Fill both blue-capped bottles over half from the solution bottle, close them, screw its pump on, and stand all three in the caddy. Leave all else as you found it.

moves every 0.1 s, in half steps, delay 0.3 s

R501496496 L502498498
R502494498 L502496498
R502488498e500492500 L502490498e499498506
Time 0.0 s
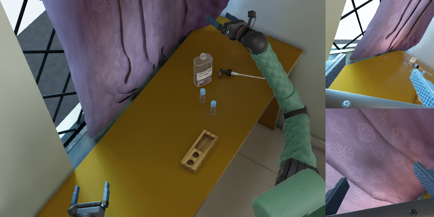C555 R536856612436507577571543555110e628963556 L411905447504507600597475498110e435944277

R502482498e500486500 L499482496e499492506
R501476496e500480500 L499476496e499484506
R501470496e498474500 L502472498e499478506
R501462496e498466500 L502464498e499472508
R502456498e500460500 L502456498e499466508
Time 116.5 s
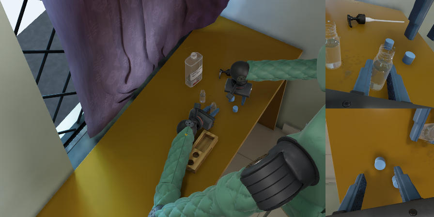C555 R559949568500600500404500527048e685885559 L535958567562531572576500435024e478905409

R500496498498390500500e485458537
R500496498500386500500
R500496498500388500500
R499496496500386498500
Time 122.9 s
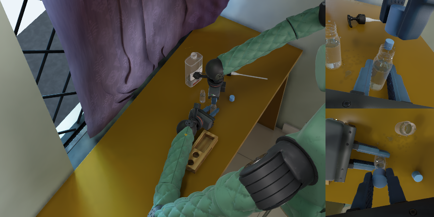C555 R533939564500600500516500599022e647838590 L535958567562531572576500435024e478905409

hold
R502498498
hold
hold
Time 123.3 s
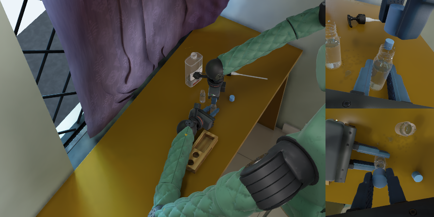C555 R533939564500600500516500599022e647838590 L535958567562531572576500435024e478905408

hold
R500502500495500505500
R502506502487500510500
R505510503482500515500
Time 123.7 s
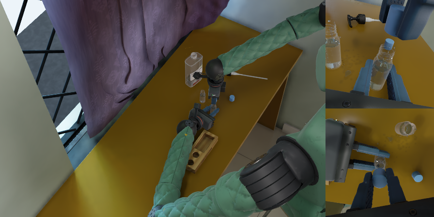C555 R533939564500600500516500599022e647838590 L535958567562531572576500435024e478905408

R505510503479500519500
R504512501481500519500
R503510504486500514500e523514495
R500512498491500507500
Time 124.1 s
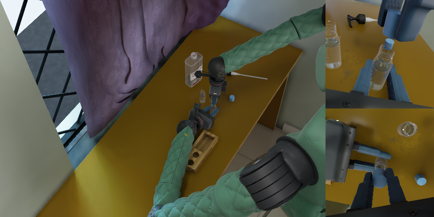C555 R533941565494600493516508598022e652840590 L535958567562531572576500435024e478905408

R498510498
R497508492
R495502491502500500500
R495498491506500497500
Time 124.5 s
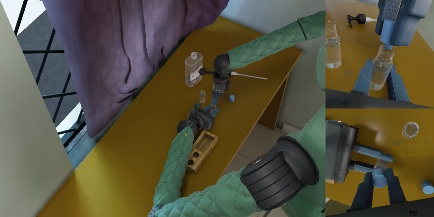C555 R533944566484597482515520597022e658842589 L535958567562531572576500435024e478905408

R497498492509500493500
R497498494514500488500
R497498496518500483500
R497498496520500483500
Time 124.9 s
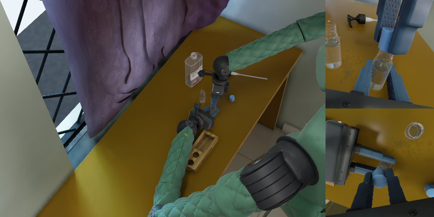C555 R532945565485597483515519597022e657843588 L535958567562531572576500435024e478905408

R499498496518500485500
R502498498513500490500
R504500501
R504502501502500498500
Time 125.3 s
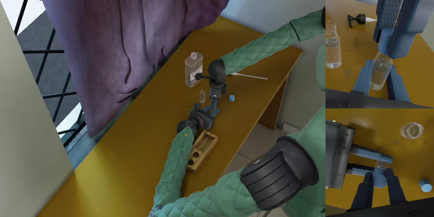C555 R532945565495600494516506598022e650841589 L535958567562531572576500435024e478905408

hold
hold
hold
R502498498
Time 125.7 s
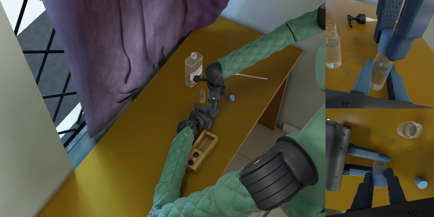C555 R532946565500600500516500599022e646841589 L535958567562531572576500435024e478905409

R502502498500508500500
R502502498500546500500
R502502498500588500500
R502502498500612500500e506538485
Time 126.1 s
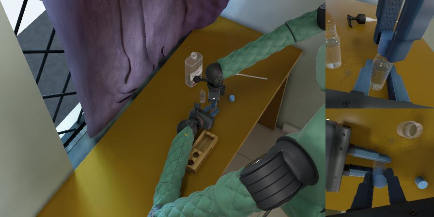C555 R532946565500600500516500599022e646841589 L535958567562531572576500435024e478905409

R502502498500614500500
R500502498500616500500
R500502498500616500500
R502502498500618500500e505542481
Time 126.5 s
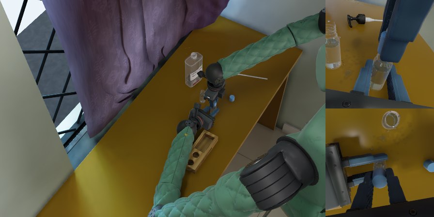C555 R533946565500600500563500578022e648846587 L535958567562531572576500435024e478905409

R502502498500618500500
R502502498500616500500
R500502498500614500500
R500502498498616500500e505544477
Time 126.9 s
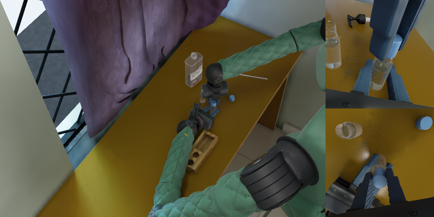C555 R532946565500600500599500516022e652853584 L535958567562531572576500435024e478905409

R500502498500616502500
R502500498500618500500
R500500498500618500500
R500500498500618500500e502546469
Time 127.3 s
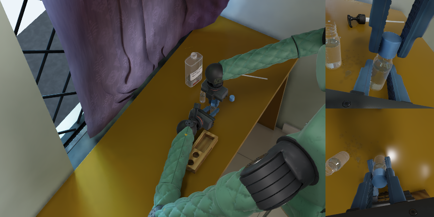C555 R533947565500600500572500431022e654862580 L535958567562531572576500435024e478905409

R500500498500616502500
R500500498500616502500
R502500498500616500500e499548466
R502500498500614500500
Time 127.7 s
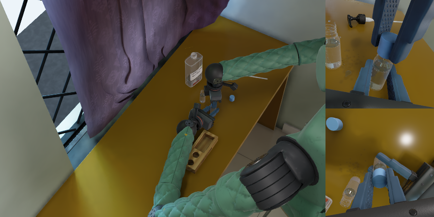C555 R533947565500600500496500400022e657871574 L535958567562531572576500435024e478905409

R500500500500614500500
R500500500500614500500e494548456
R500500500500616500500
R502500498500614500500
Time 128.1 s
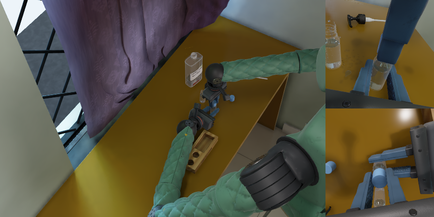C555 R533947565500600500423500436022e658880567 L535958567562531572576500435024e478905409

R502500498502618500500e488554449
R502500498502616500500
R500500500500608500500
R500500500500568500500
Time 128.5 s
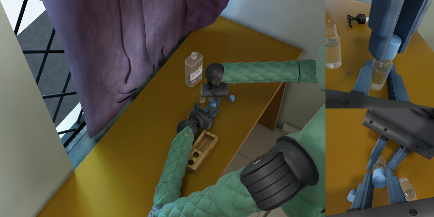C555 R532947565500600500401500513022e659891558 L535958567562531572576500435024e478905409

R502500500500526500500
hold
hold
R502500500502500500514
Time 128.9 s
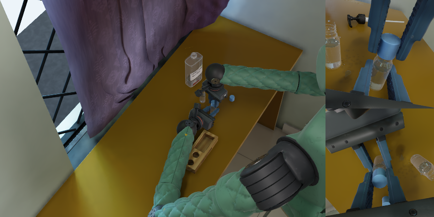C555 R532947565500600500433500575022e657901547 L535958567562531572576500435024e478905409

hold
R500498498
hold
R500496498500474500500e493482521
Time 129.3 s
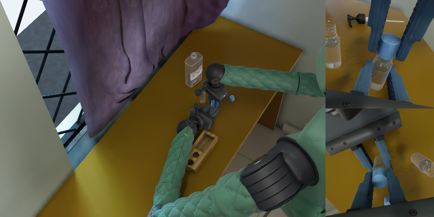C555 R533947565500600500435500576029e658901547 L535958567562531572576500435024e478905409

R502496498500430500500
R502496500500398500500
R500498498500388500500e496446557
R502498500500386500500
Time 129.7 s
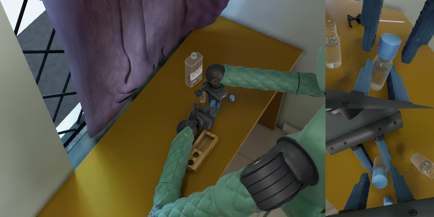C555 R532947565500600500430500572036e658900548 L535958567562531572576500435024e478905409

R502496500500384500500
R502496498498386500500
R500496498498384500500e486450544
R502496500500384500500
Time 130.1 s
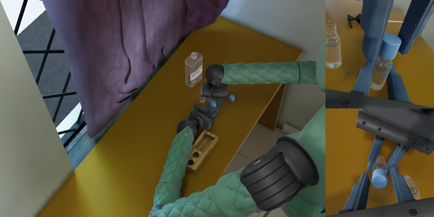C555 R532947565500600501400500502036e659889560 L535958567562531572576500435024e478905409

R502496500500386500500
R499496496500386500500
R500496498500386500500e481454533
R500498498500384500500
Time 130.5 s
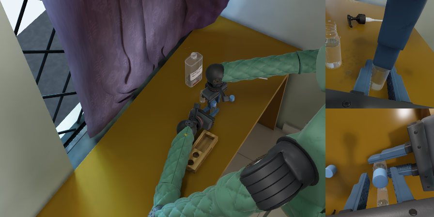C555 R533947565500600500431500427036e658879569 L535958567562531572576500435024e478905409

R502496500500384500500
R502496498500386500500
R500496498500384500500e477456526
R500498498500386500500
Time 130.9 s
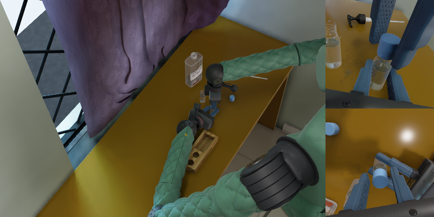C555 R532947565499600500507500400036e657869575 L535958567562531572576500435024e478905409

R500496498500386500500
R502498498500386500500
R502496498502384500500
R502496498500386500500e474462518
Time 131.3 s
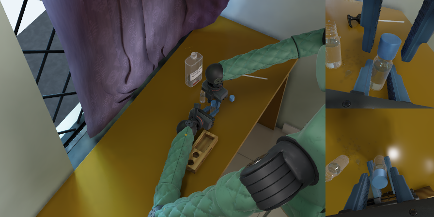C555 R532947565500600500579500438036e654860581 L535958567562531572576500435024e478905408

R500496498500384500500
R500496500500386500500
R502498498500382500500
R500496498500384500500e473466512
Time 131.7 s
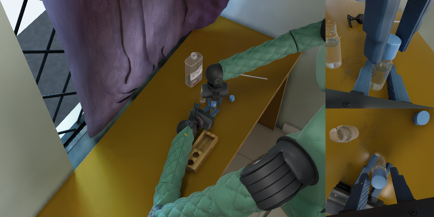C555 R533947565500600500599500517036e651852585 L535958567562531572576500435024e478905408

R500496498500384500500
R500496498500410500500
R502498498500454500500
hold
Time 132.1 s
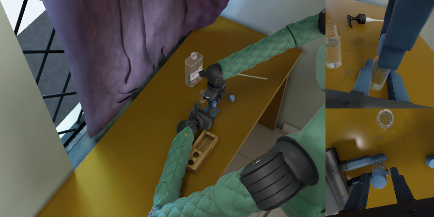C555 R533947565500600500554500584036e647845588 L535958567562531572576500435024e478905408

hold
R502498498500502500464
hold
R500496498500500500500
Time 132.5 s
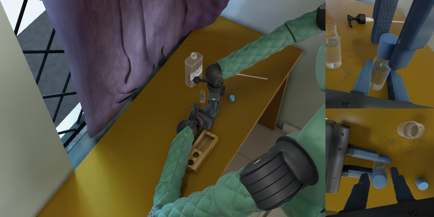C555 R532947565500600500516500599036e646841589 L535958567562531572576500435024e478905408

R500496500
hold
hold
R502496498500524500500
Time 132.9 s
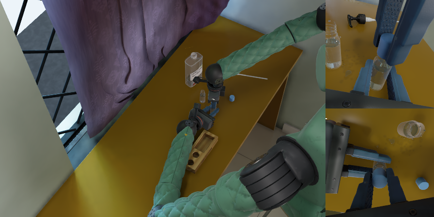C555 R533947565500600500516500599022e646841589 L535958567562531572576500435024e478905408

R502496498500568500500e499522492
R500496498500602500500
R500496500500614500500
R502496500500616500500
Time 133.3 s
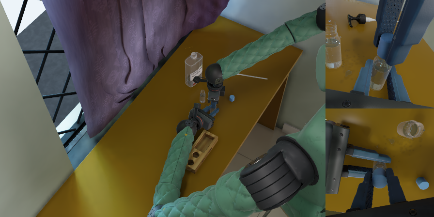C555 R533947565500600500522500598022e646842589 L535958567562531572576500435024e478905409

R502498498500618500500e508540483
R500498498502616500500
R500496498502614500500
R500496500500614500500
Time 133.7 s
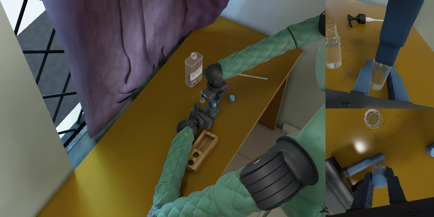C555 R533947565500600499584500554022e650849586 L535958567562531572576500435024e478905409

R500496500500616500500e505538481
R500498500500616500500
R502496498500618500500
R502496498500616500500
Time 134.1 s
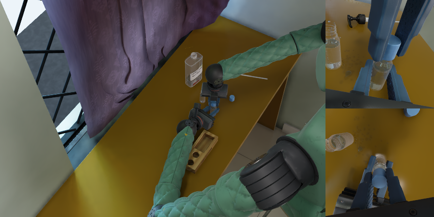C555 R533948565500600500597500475022e653857582 L535958567562531572576500435024e478905409

R502496498500614500500
R500496498500614500500e498540474
R500496498500612500500
R500498498500616500500
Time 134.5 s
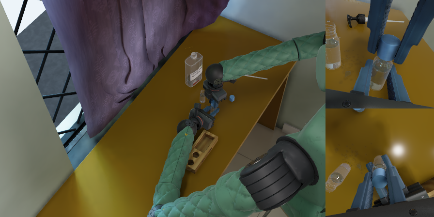C555 R533948565500600500545500411022e656865578 L535958567562531572576500434024e478905409

R502498498500618500500
R502496498500614500500e497544466
R502496498500614500500
R500496498500616500500
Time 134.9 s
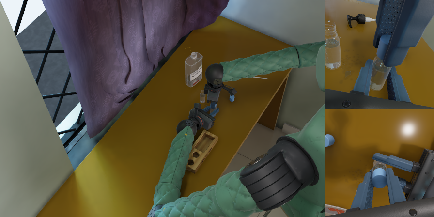C555 R532948565500600500465500406022e658874572 L535958567562531572576500434024e478905409

R500498498500614500500e492550459
R502498498500614500500
R502496498500614500500
R500496498500616500500e487550449
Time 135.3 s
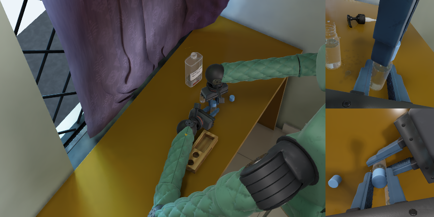C555 R532948565500600500407500463022e659884564 L535958567562531572576500434024e478905409

R500498498500614500500
R500498498500590500500
R502496498500546500500
R502496498500512500500
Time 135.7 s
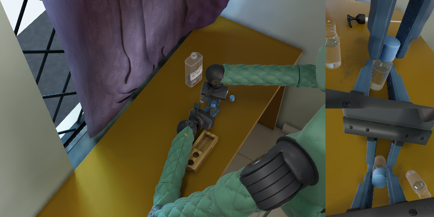C555 R533948565500600500410500543022e659895554 L535958567562531572576500435024e478905409

hold
hold
hold
hold
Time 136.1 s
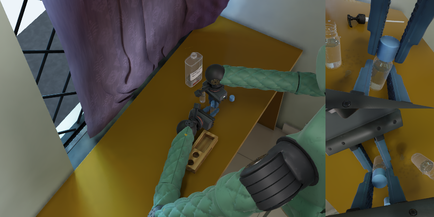C555 R533948565500600500435500576022e658900547 L535958567562531572576500435024e478905409

hold
hold
R502494500500500500514
hold
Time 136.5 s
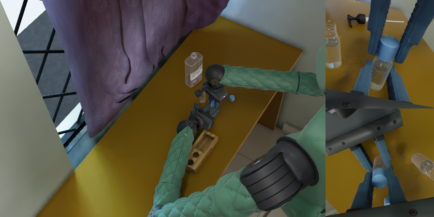C555 R533948565500600500435500576022e658900548 L535958567562531572576500435024e478905409

hold
R500494498
hold
hold
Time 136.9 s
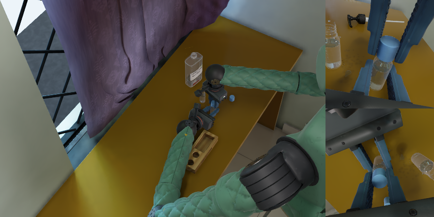C555 R533948565500600500435500576022e658900548 L535958567562531572576500435024e478905409

R502498498500476500500
R502498498500432500500e500464540
R502498500500398500500
R500496502500386500500
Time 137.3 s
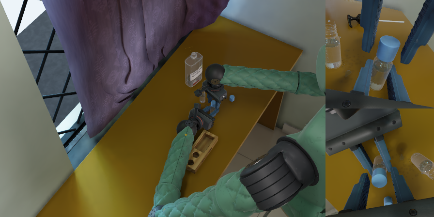C555 R532948565500600500435500576036e657900548 L535958567562531572576500435024e478905409

R502496500500384500500e496448553
R502496498500382500500
R502496498498384500500
R499496496498384500500e488450542
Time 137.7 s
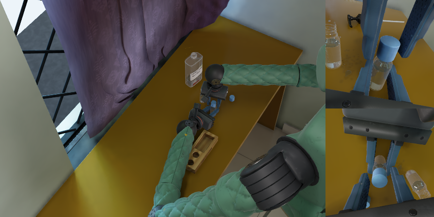C555 R533948565500600500403500524036e659892557 L535958567562531572576500435024e478905409

R500496500500384500500
R502498500500386500500
R502498498500386500500
R502496498500386500500e483454533
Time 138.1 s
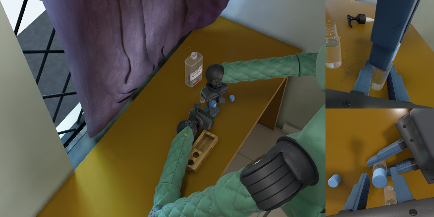C555 R533948565500600500418500443036e658881567 L535958567562531572576500435024e478905409

R500496498500384500500
R500496500500384500500
R500496498500386500500
R500496498500386500500
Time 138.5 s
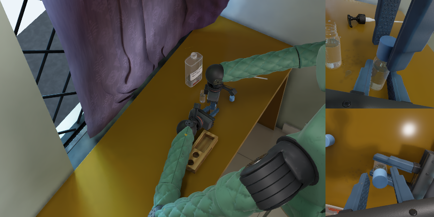C555 R533948565500600501486500401036e657871574 L535958567562531572576500435024e478905409

R502498498500384498500e475458524
R502496498500386498500
R500494498500386500500
R500496498500384500500
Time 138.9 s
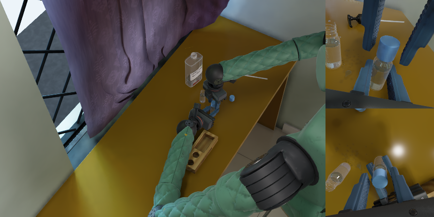C555 R532948565499600500564501424036e655863579 L535958567562531572576500435024e478905408

R500498498500384500500e476462518
R502498498500384500500
R502496498500384500500
R502496498500384500500
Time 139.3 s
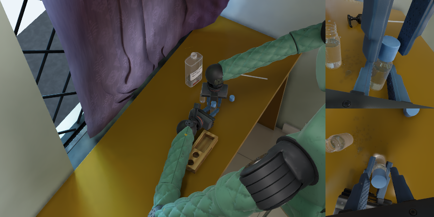C555 R533948565500600500600500495036e652854584 L535958567562531572576500435024e478905408

R500496498500384500500e472462514
R500496498500384500500
R500496500500408500500
R502498498500454500500
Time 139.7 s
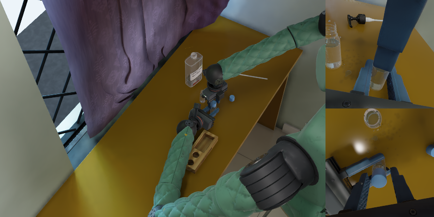C555 R533948565500600500571500571036e648846587 L535958567562531572576500435024e478905408

R502498498500488500500
hold
R502498500500500500464
hold
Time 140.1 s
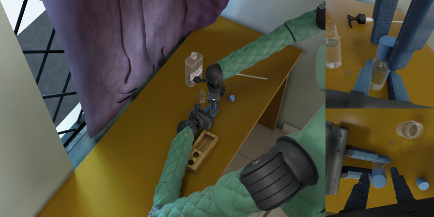C555 R532948565500600500517500599036e645840589 L535958567562531572576500435024e478905408

hold
hold
hold
hold
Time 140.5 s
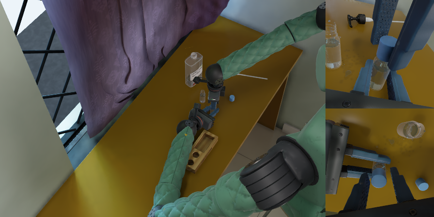C555 R533948565500600500516500599032e645840589 L535958567562531572576500435024e478905408

R500496498500526500500
R500498498500570500500
R502498498500602500500
R502498500500614500500e508538485
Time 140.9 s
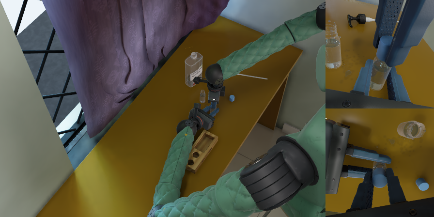C555 R533948565500600500516500599022e645840589 L535958567562531572576500435024e478905409

R502498500500614500500
R500498500500614500500
R500498498500614500500
R500498498500618500500e506540483
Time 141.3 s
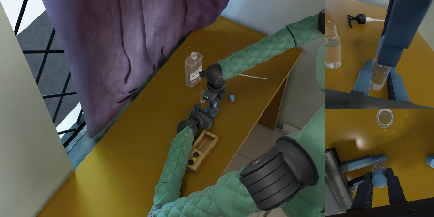C555 R533948565500600500571500570022e648846587 L535958567562531572576500435024e478905409

R500498498500616500500
R500498500500614500500
R500498500500616500500
R502498500500616500500
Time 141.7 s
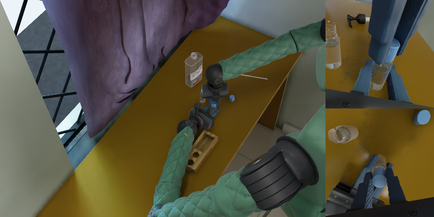C555 R533948565500600500600500495022e652854584 L535958567562531572576500435024e478905409

R502498498500618500500e504540475
R502496498500614500500
R500496498500616500500
R500498498500614500500
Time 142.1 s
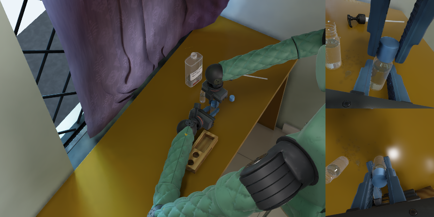C555 R533948565500600500563500422022e655863579 L535958568562531572576500435024e478905409

R500496498500616500500
R502496498500614500500e498544470
R502498498500614500500 L500498498
R502496498500616500500
